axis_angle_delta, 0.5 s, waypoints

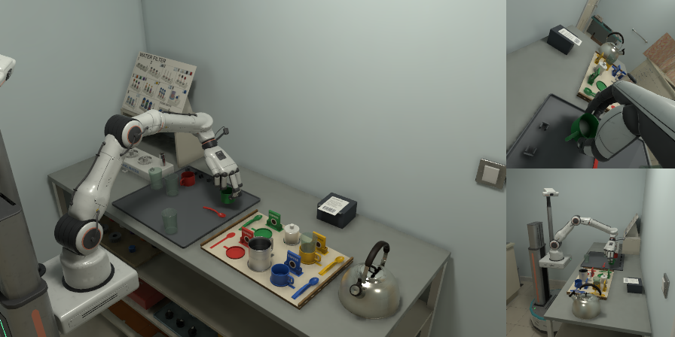R 690 -51 78, -1 0 -100, -15 -99 0, 53, tips 21 29 177, 34 103 178, 9 103 178, -14 58 85, -30 57 77. Base. Camera -514 -1250 1113, 66 58 -48, 66 -75 -1

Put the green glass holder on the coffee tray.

position: -3.0 -11.3 3.3; rotation: 0.02 0.01 1.00 19.5; gripper: 3.8; thumb: 0.1 1.9 -0.4; index: -0.1 -0.9 -0.2; middle: 0.0 -1.0 -0.3; ring: 0.0 0.3 -0.5; little: -0.1 0.2 -0.5
base: 0.0 0.0 0.0
